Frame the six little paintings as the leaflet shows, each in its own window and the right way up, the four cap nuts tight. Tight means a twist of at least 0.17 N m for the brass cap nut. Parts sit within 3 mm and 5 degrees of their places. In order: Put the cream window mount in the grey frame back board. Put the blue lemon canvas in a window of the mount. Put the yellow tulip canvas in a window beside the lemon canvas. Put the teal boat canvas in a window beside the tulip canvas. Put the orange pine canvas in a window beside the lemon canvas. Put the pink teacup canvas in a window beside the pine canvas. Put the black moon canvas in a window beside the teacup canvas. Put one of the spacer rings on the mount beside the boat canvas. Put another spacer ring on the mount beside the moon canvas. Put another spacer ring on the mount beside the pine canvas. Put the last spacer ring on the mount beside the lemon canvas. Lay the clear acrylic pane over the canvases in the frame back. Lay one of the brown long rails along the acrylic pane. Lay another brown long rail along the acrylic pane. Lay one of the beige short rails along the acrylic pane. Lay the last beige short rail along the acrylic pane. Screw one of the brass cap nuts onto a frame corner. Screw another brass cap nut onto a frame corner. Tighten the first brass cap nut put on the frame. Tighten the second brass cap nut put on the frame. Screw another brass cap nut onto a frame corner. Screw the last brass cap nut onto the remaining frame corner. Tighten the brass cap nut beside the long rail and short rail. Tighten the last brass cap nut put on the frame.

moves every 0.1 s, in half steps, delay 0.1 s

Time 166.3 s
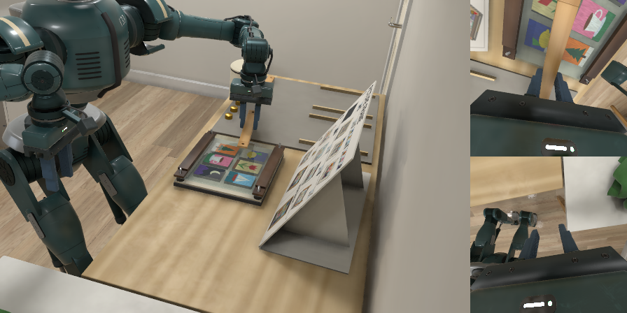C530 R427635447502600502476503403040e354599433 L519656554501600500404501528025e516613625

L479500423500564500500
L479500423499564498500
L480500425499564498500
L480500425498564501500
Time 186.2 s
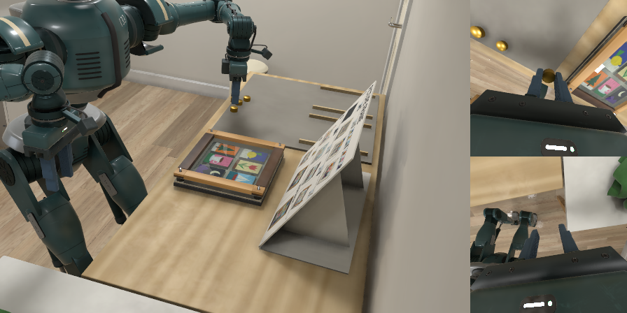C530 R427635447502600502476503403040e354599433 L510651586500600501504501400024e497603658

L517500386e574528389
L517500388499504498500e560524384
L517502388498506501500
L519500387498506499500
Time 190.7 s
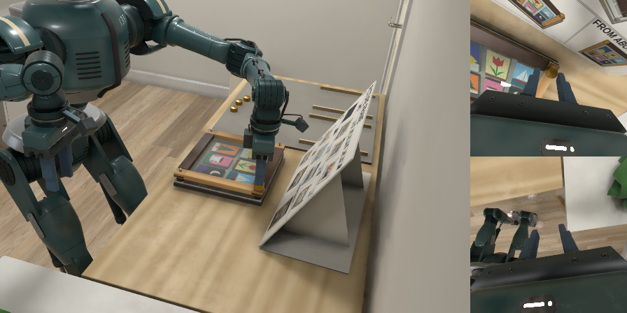C530 R427635447502600502476503403040e354598433 L525659499500600501494501400034e514613571

L489494596500466500500e526510597
L486498603500464500500e520508604
L487500607502464501500
L488502609501464502500
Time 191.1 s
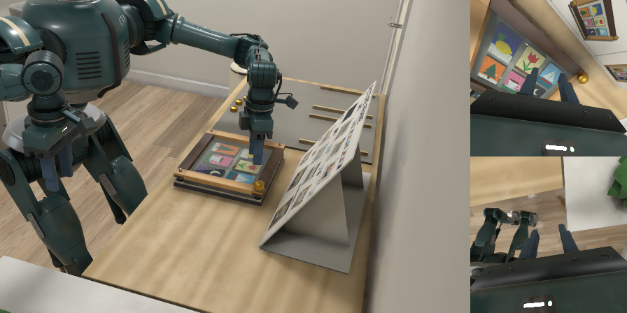C530 R427635447502600502476503403040e354598433 L523657520501600500519500402041e519614591

L488502609501462502500
L487502607500462500500
L487502605502464499500
L485502607502464501500
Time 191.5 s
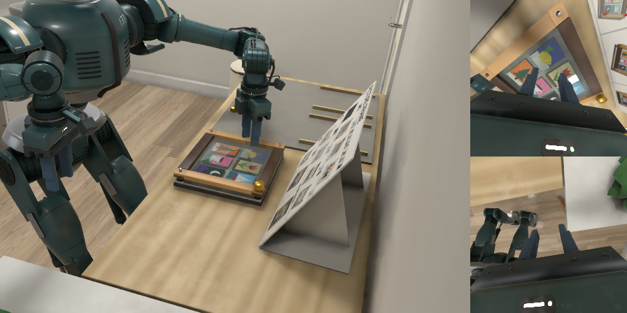C530 R427635447502600502476503403040e354598433 L520657543501600500545500411041e518616614

L487500607501462502500
L487500607501462502500
L488502609501464502500
L487500607500464500500
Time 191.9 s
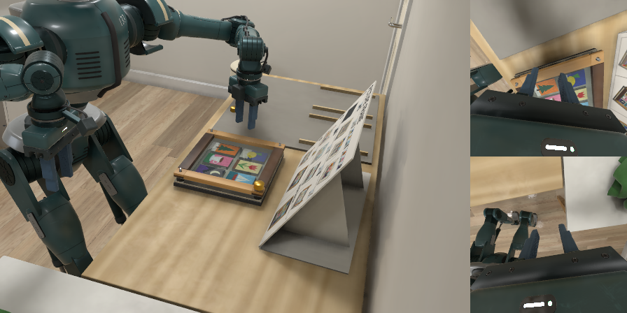C530 R427635447502600502476503403040e354598433 L517657566501600500567500426041e511613637

L487500607500464500500
L489500605502464499500
L487500607502464501500
L487500607501464502500
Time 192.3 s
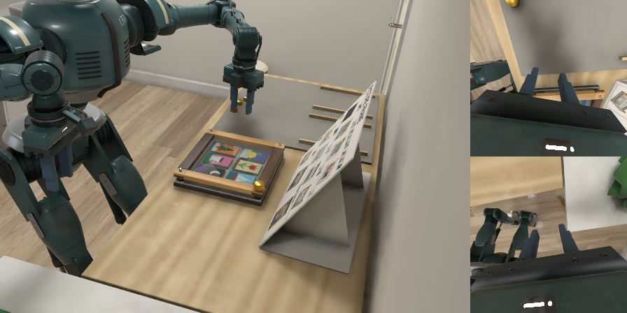C530 R427635447502600502476503403040e354598433 L514657589501600501585500447041e496604658

L487500607500464500500e395438565
L488502603500464500500
L490512592500468500500
L490526577502474499500
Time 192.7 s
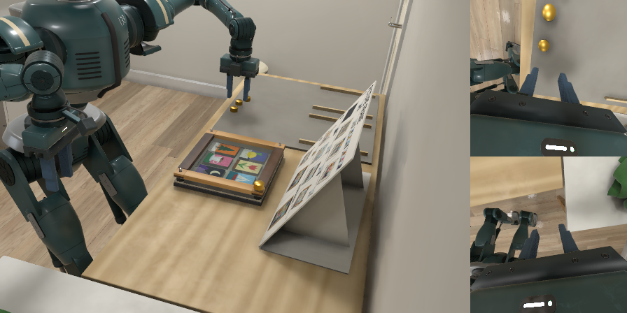C530 R427635447502600502476503403040e354599433 L512658612501600500596500472041e474591673

L494540547502486499500
L499544519500494500500
L501530504
hold
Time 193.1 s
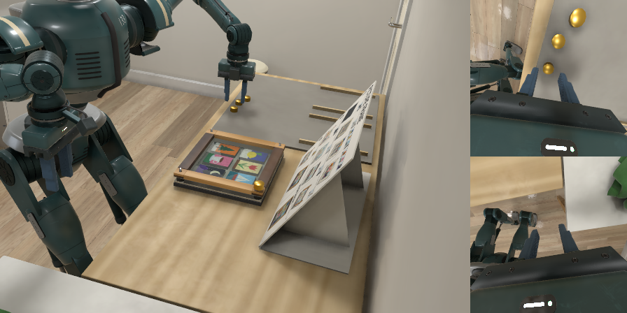C530 R427635447502600502476503403040e354599433 L511666620501600501598500481041e466586675

hold
hold
hold
L500514500501500502500
L499530502
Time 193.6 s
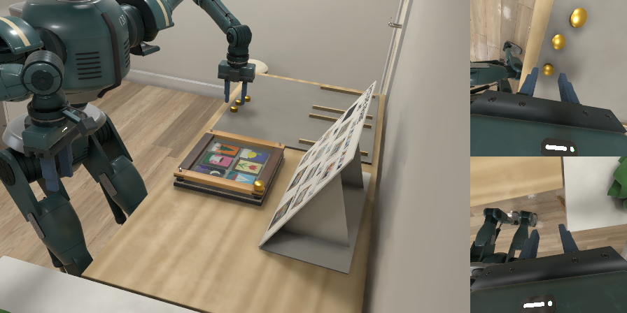C530 R427635447502600502476503403040e354599433 L511666620501600501598500481041e467586675

L499532502
L498524501
L500516500
L500510500
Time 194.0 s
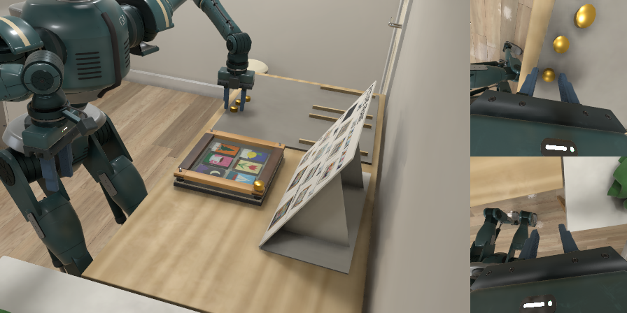C530 R427635447502600502476503403040e354599433 L510672620500600501598500481041e469587674

hold
hold
L500500500500500500460
hold
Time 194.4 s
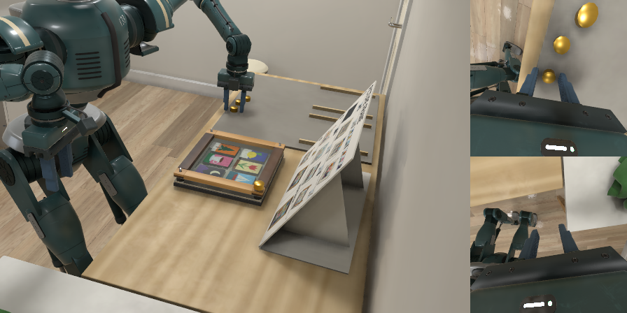C530 R427635447502600502476503403040e354599433 L510673620500600501598500481035e470587674

hold
hold
hold
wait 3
R534506518500496500497 L500468500
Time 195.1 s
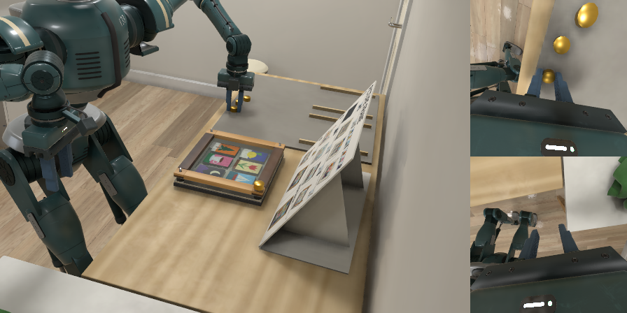C530 R427635447502600502476503403040e354599433 L510673620500600501598500481024e470587674

R570512535500494500497 L502432499
R588516543500492500500 L503410495e470492510
R591516546500492500500 L501404487500502500500e481504507
R591514546502492499500 L502430460500508500500
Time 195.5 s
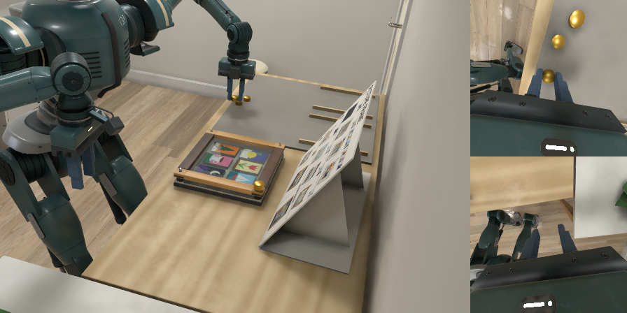C530 R439637453502600502480503402037e368600429 L511661620500600501598500481024e465585675

R594514547501492498500 L504462429501514502500
R595516547499492498500 L501486402501518502500
R594516547500490500500 L497498389500520500500
R591516546502490499500 L488500387498522501500
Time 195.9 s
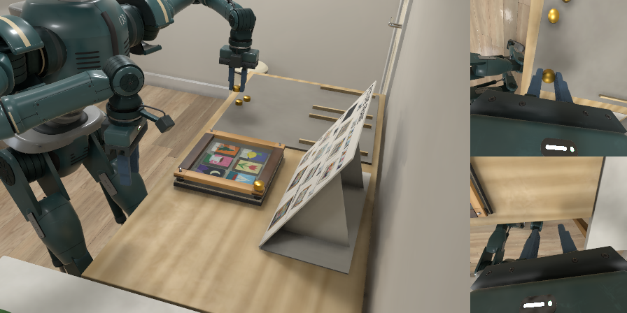C530 R459640463502600502486502401037e392602429 L511651606500600502596501472024e476592672

R591516546501492498500 L478500388498522501500
R592516548499492498500e592498535 L465500391498522501500
R592516548499492498500 L454500398500524500500
R591514546502492499500 L443502412500522500500e570538407
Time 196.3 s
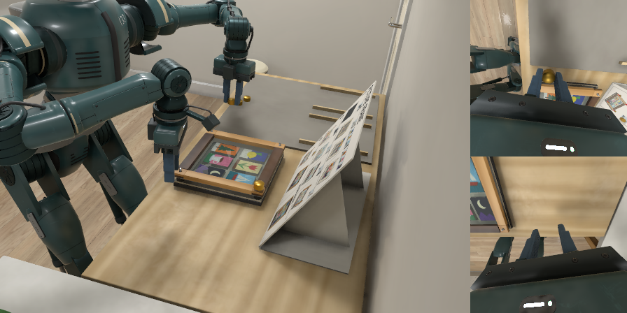C530 R479644474501600502492502400037e414603435 L506651582500600501590501457024e499605656

R591514546502490499500 L439504427500518500500e554530415
R591516546499490498500 L455520454498512501500
R594516547499492498500 L476534480499506502500
R593516545499492498500 L493524496
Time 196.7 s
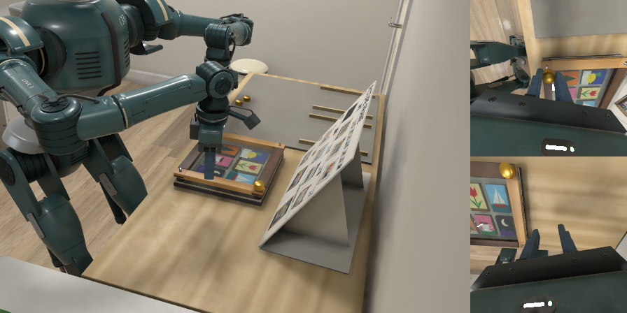C530 R499647484501600503499503400037e432603447 L495653567500600501584500445024e511613638

R591516546501492498500 L498510501
R586518543502492499500
R576524537500492500500
R550534524 L500498500
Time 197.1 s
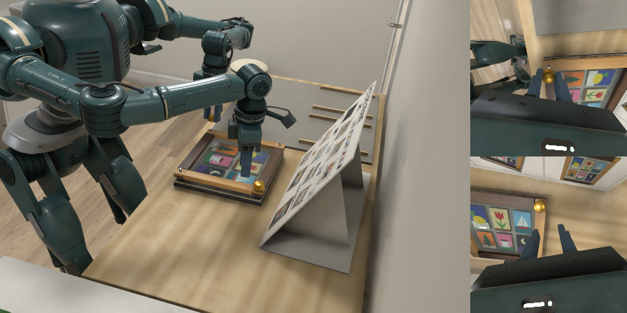C530 R518650494501600503505503400037e448603465 L494656566500600501583501444024e511615638

R523538508
R506526498
hold
hold
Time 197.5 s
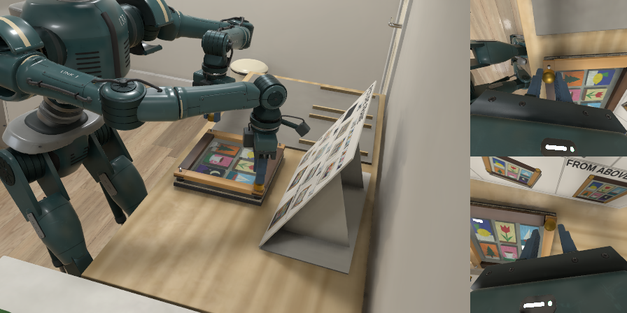C530 R525657497501600503507503400037e452605474 L494656566499600501583501444024e511615637

hold
hold
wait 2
R504512499 L502516499499500498500
R505524497 L501532498
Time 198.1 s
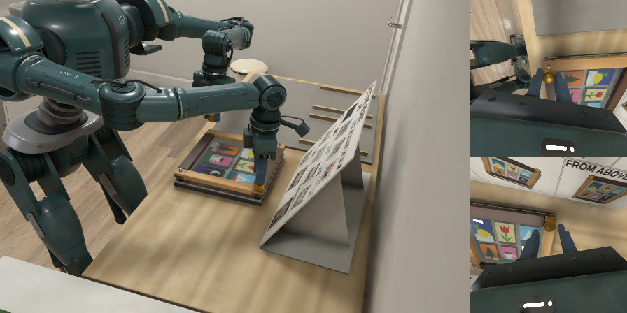C530 R525657497501600503507502400037e452605473 L494656566499600501583501444024e511615638

R503528497 L499534498
R502524499 L500526500
R501516502 L500520500
R500508500 L500516500
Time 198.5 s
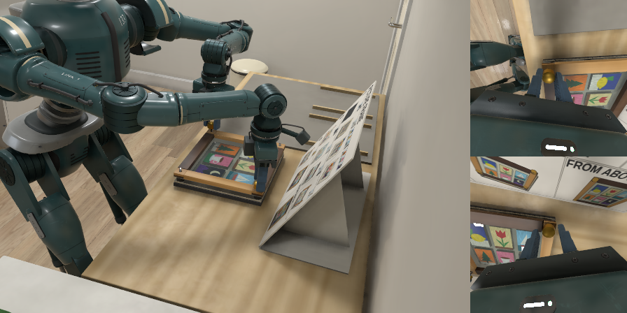C530 R526662496501600503507502400037e453607474 L494662566500600501583500444024e510617638

L500510500
hold
hold
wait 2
R500502500501548502482 L499502498500550500504
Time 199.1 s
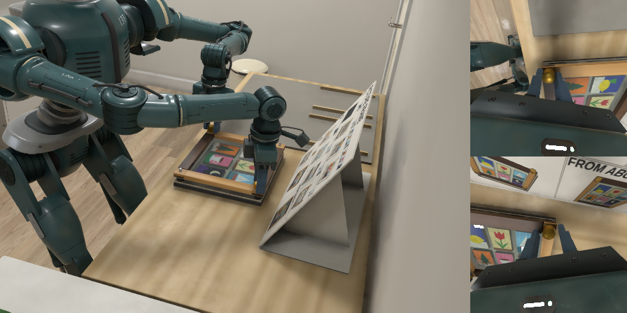C530 R526663496501600503507502400037e452608474 L494664566500600501583500444024e509618638

R500504500501598504500 L499502498500598500500
R500502500501618504500 L499502498500616500500
R500500500499618504500 L499502498500618500500
R501500502499620504500 L500502500500620500500e502486499
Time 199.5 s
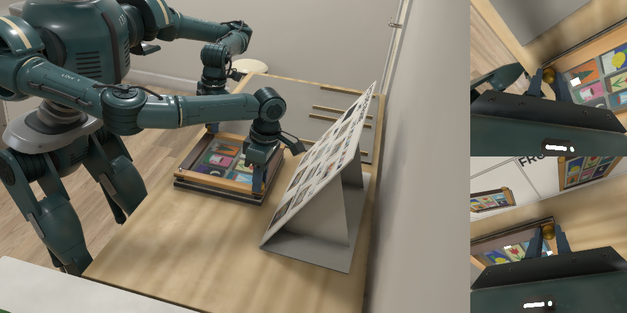C530 R526663496502600503442503419024e452608474 L494664566500600501530501405024e509617639

R501500502501620504500 L500502500500620500500
R500500500501620504494 L500502500502620499500
R500500500502618506500 L500502500502620499500
R500500500502620506500 L500502500502620499500
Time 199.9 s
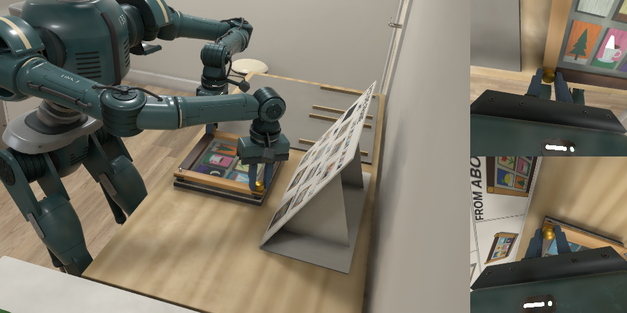C530 R526663496502600502400502493024e452609474 L494664566501600500445501416024e510615639

R500500500500620506500e502512508 L500502500502618499500
R500500500500620506500 L500502500502618499500
R500500500502620506500 L500502500502620499500
R500500500502620506500 L502502499502620499500
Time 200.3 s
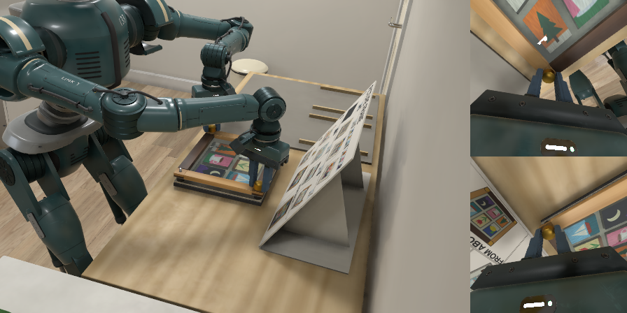C530 R526663496502600502425500566024e452611475 L494664566500600500402500478024e510615639

R500500500502620506500 L502502501500618500500
R500500500502620506500 L502502501500618500500e500490500
R500500500501620504500 L502502501502620499500
R500500500501620504500 L502502499502620499500
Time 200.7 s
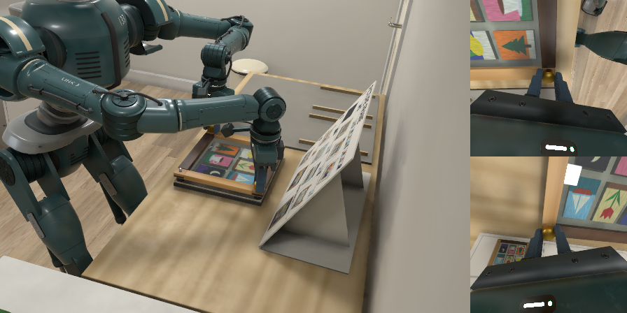C530 R526663496501600502504498600024e452611475 L494664566500600500421500561024e510613639

R500500500502618506500 L502502499502618499500
R500502500502620506500 L502502499500618500500
R500502500500620506500 L502502499500620500500
R500502500500620506500 L502502499499620498500e501488498
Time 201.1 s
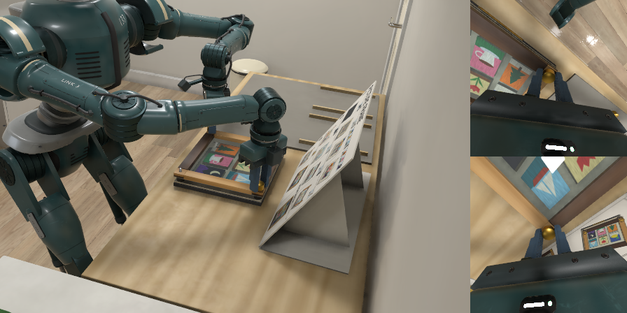C530 R526663496502600503580497560024e452612475 L494664566500600501497499600024e510613639

R500502500499620504500 L502502499500618500500
R500502500499620504500 L502502499502618499500
R500502500502620506500 L502502499500618500500
R500502500502620506500 L501502498500618500500
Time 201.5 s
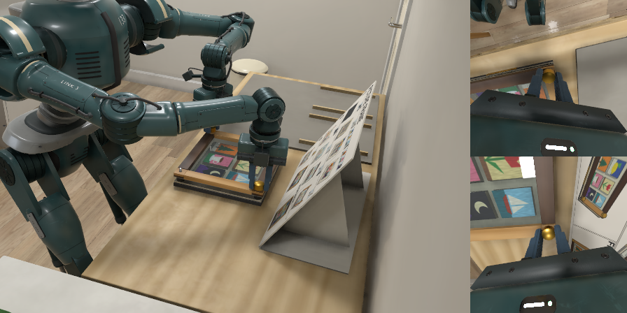C530 R526664496502600502597498475024e452614475 L494664566500600501576499565024e511611639

R500500500502604506514 L501502498500602500515
R500500500501520504507 L501502498500520500507
R500498500502430499500 L502500499499432498500
R500498500501388496500 L500498500499388498500
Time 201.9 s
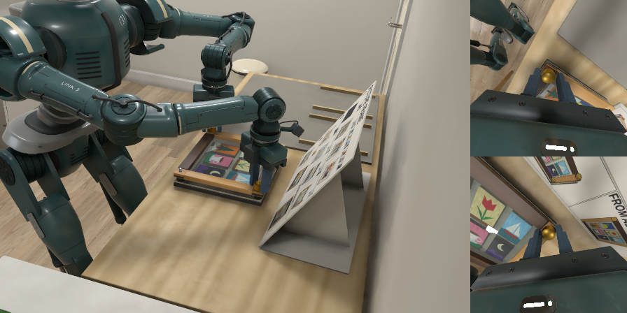C530 R526664496501600502567501426031e452614476 L494665566500600501599500513031e511611638

R499500498501382496500 L501498502500380500500e500498500
R500500500501380496500 L500500500498380501500
R500498500500378494500 L500500500498380501500
R500498500498380494500 L498500501500380500500
